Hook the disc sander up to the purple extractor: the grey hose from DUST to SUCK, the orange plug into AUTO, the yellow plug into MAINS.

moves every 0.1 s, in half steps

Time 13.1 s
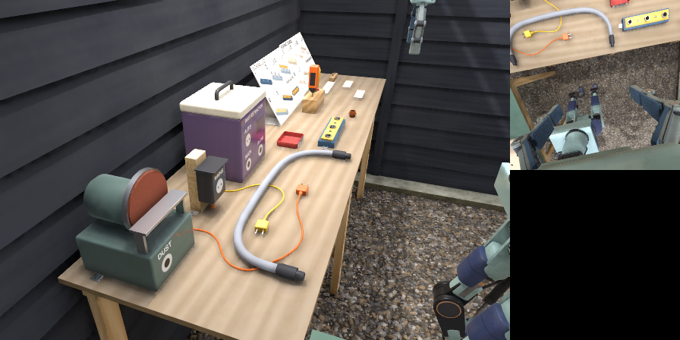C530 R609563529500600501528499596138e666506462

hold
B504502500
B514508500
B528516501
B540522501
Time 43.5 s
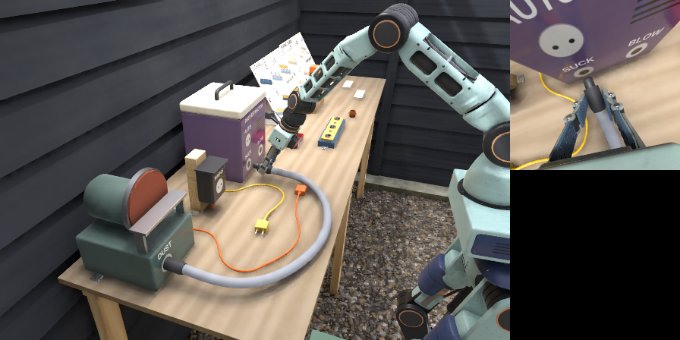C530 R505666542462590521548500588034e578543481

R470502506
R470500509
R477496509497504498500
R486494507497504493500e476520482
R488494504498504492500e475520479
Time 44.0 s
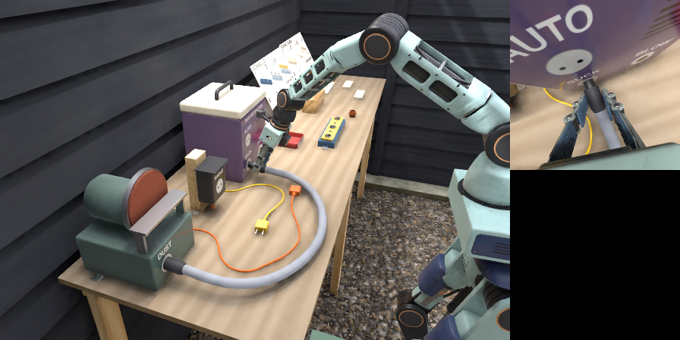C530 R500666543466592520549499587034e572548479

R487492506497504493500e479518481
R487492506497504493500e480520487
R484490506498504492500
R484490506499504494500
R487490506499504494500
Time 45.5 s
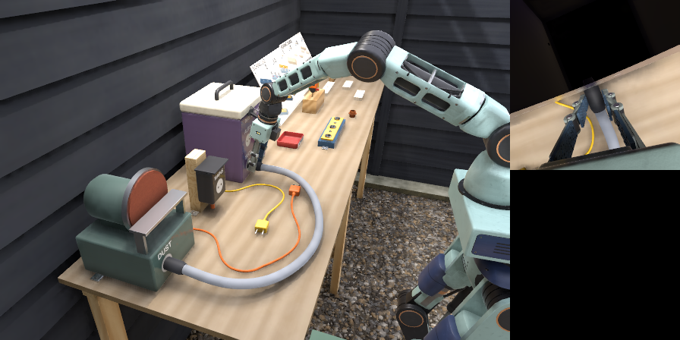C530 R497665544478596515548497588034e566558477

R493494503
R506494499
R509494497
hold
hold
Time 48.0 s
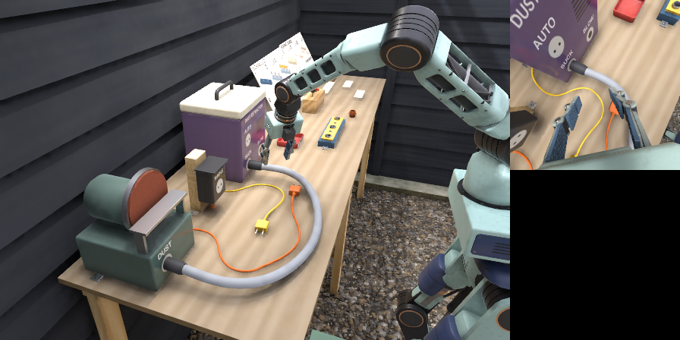C530 R514646521490591540594496533065e571540436

R514500457506538502500e488536423
R515504459506538502500
R515510459506536502500
R517516463506536502500
R516520465506536502500
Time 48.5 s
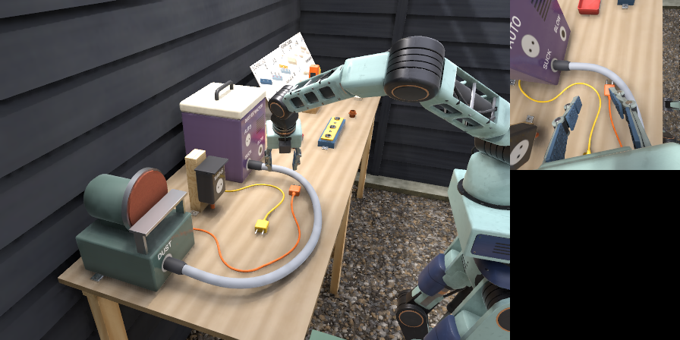C530 R518649510503589546600497499065e569550418

R515524467506536502500
R517528466506536502500
R517528470503532502500
R515526474503528502500
R509518482503520502500
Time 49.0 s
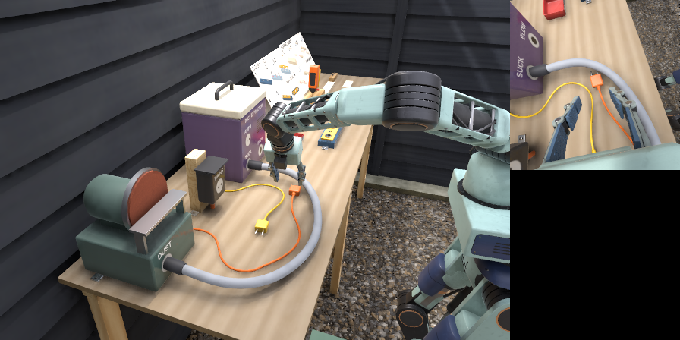C530 R522656502515587547595500470065e566561408

R505510489502512501500
R503506495500506500500
R501502498
hold
hold
hold
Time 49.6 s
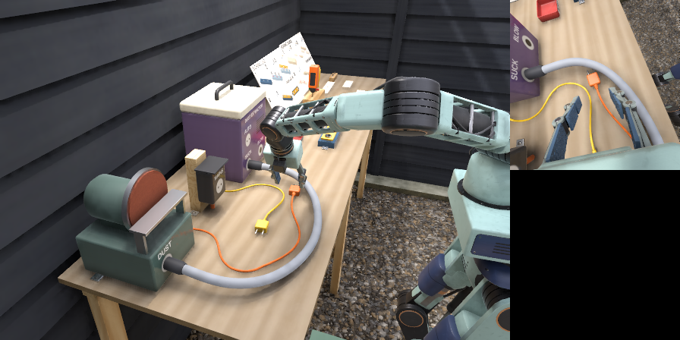C530 R523657501517587547594500466065e566563407

R503508502497498501460
R505518503494496501460
R509536508489490502460
R510550514485488505469
R511558517488490504500
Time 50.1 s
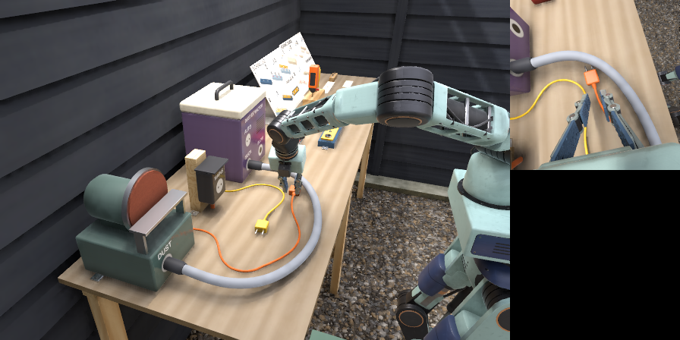C530 R525666503512591540596499472022e565560412

R507554514e486514522
R507536514e487518513
R505518518e491508513
R503504514e496500509
Re499502502
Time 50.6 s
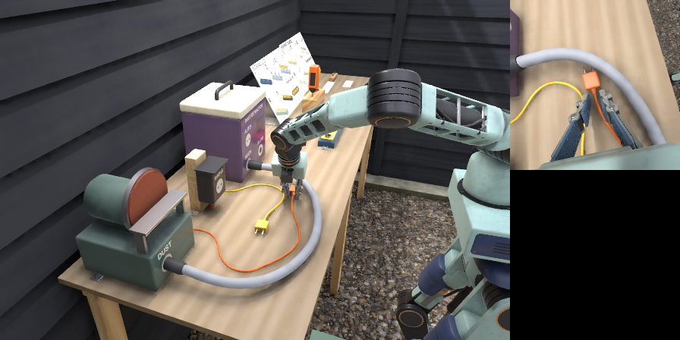C530 R526673507511591539596500474022e562563417

hold
R500500500500500500478
hold
hold
hold
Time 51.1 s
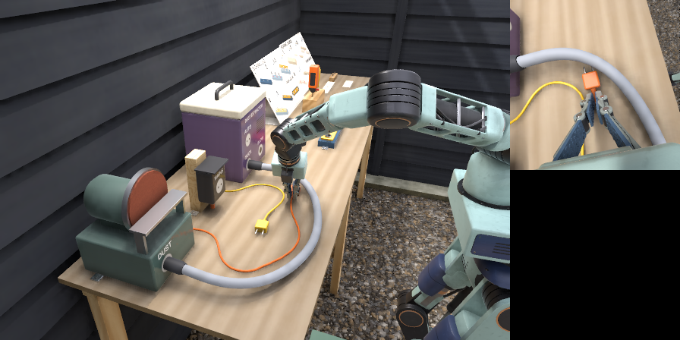C530 R526672507511591539596500474006e562563417

hold
hold
hold
R487500498
R475498498
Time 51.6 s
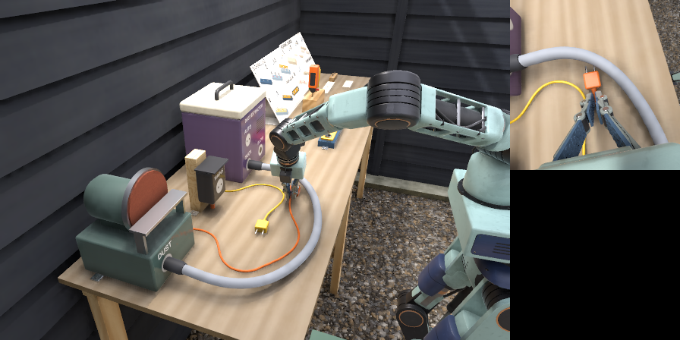C530 R524672507511591539596500474006e562564417

R469498496
R472498496499500502540
R482500498499498502540
R494500498500498500540
R498500499500500500540
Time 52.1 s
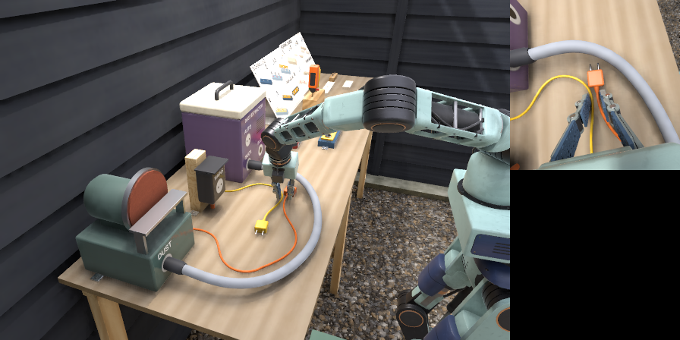C530 R519672506511591539597499474031e560566418

R500500500500500500532
hold
hold
hold
R500500500502500501497
R501500506503500499500
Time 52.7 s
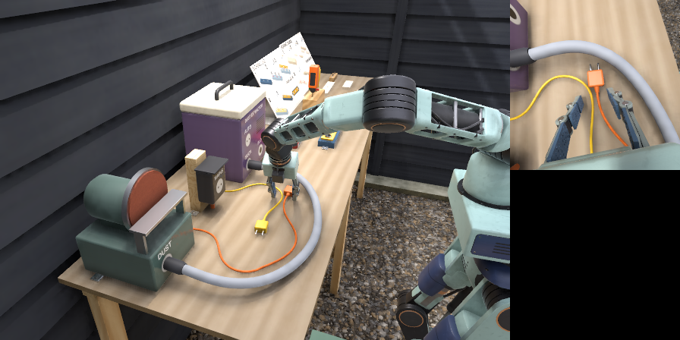C530 R519672506511591539597500474056e560566418

R504498512506500499500
R506498523509500497500
R507498529512500496500
R505500525511500498500
R504500519508500498500
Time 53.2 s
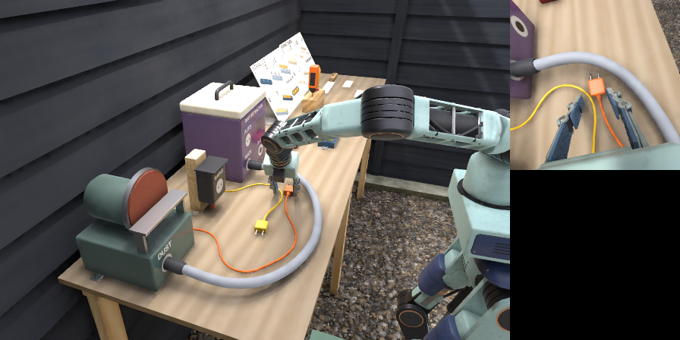C530 R521672512513588547597500474054e560570416

hold
R501500503
R500500500500500500460
R500500500500500500460
R500500500500500500460
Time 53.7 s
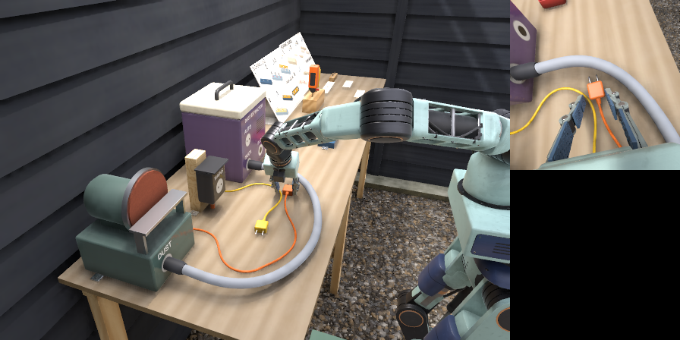C530 R521672513513587548597500474041e559571416

R500500500500500500460
hold
hold
hold
R500494500500496500500
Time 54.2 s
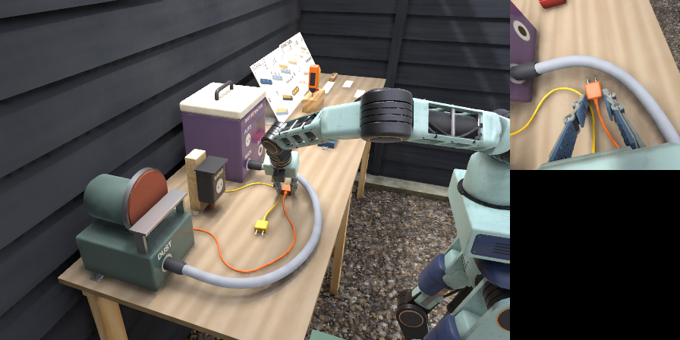C530 R521672513513587548597499474035e559571416

R500488500500490500500
R500476500500480500500
R498466499500472500500
R499458497500466500500
R500456500500464500500
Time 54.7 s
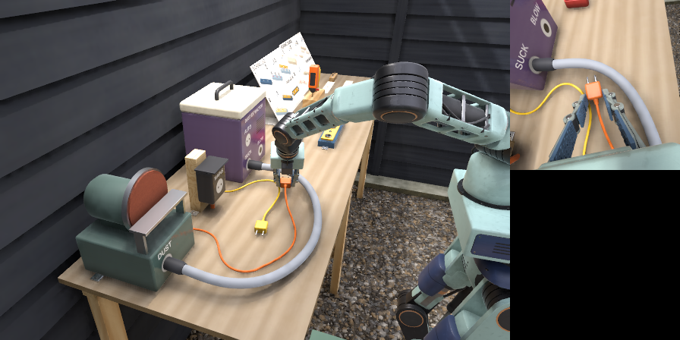C530 R521663513501586550600500498035e564560416

R499456504500464500500
R498460511498464499500
R495466518498462499500
R491470528498462499500
R493474533500462500500
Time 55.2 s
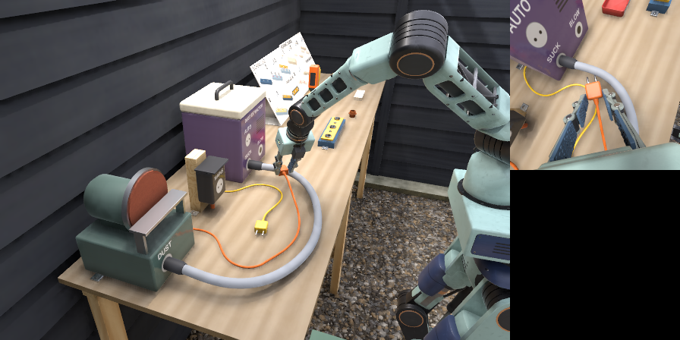C530 R519654518484587547594500533035e572541426

R490474537500462500500
R491474535498464499500
R490474537498462499500
R491474535499462502500
R490474534499462502500
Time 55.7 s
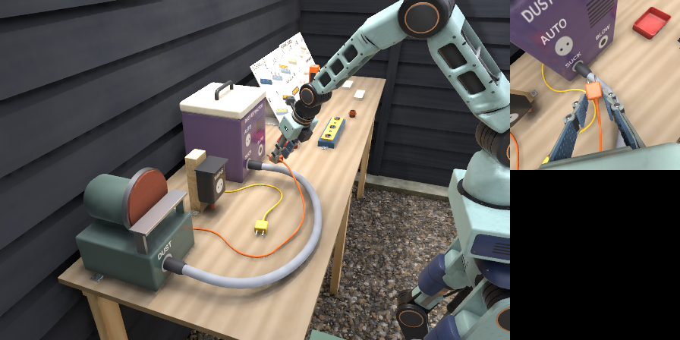C530 R517647528469587539577499564035e582528450

R489474536499462502500
R489474536499462502500
R485474533500460500500
R480476530498462499500
R476480525497466501500
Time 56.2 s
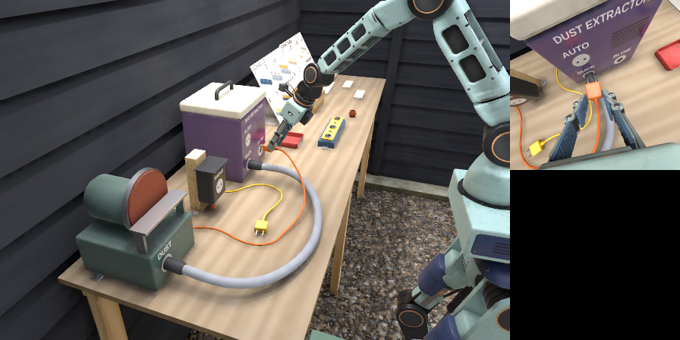C530 R513640537458587525550499586035e594524472

R474484521499468502500
R480488516499476502500
R487494508500486500500
R493498503
R499498502502498501500
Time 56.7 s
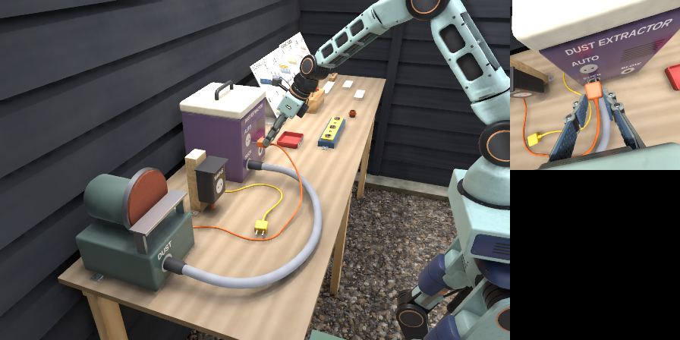C530 R509637540454587518537500593035e597526481

hold
hold
hold
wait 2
R494502501501498503500
R491504503501494503500
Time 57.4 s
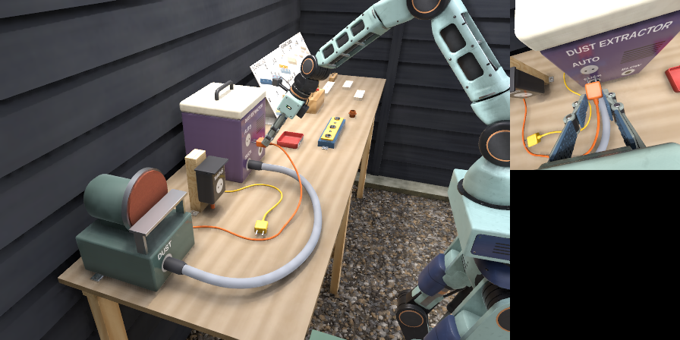C530 R508637540452586518535500594035e597526482

R484506506501492506500
R479504510501492506500
R476504511502496504500e489514510
R476502508e483512501
R471498507e483512501
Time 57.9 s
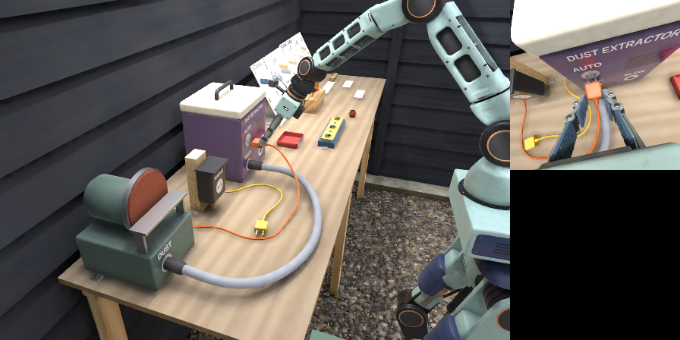C530 R505639542451586517532500595035e596529485

R466498511e487512506
R466498511e495510508
Re497508508
hold
hold
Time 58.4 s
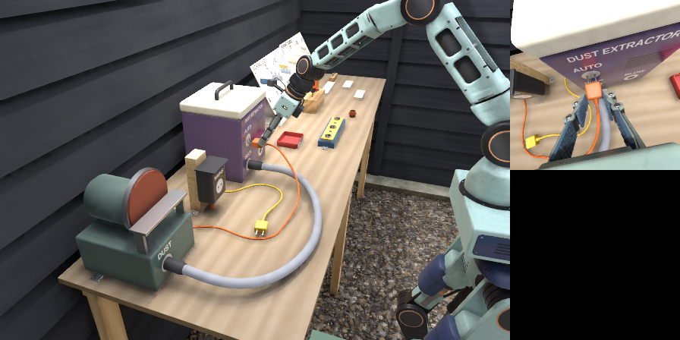C530 R505638542452586516532500595035e594530484

R478500507
R491500503
R501498498503498509500
R508496495503498509500
R500494500
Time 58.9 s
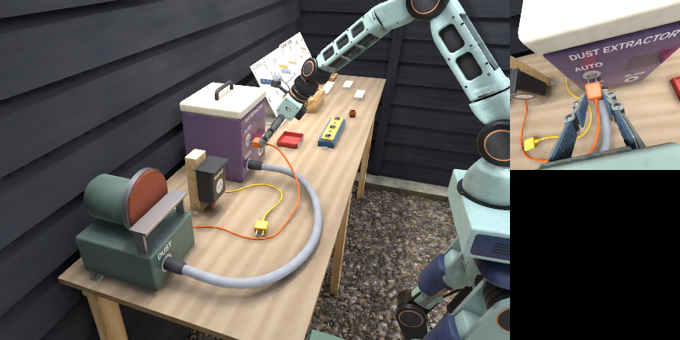C530 R506638542447583518531499595035e599527486

R487496506501500503500
R476500508
R474498507
hold
R487500501
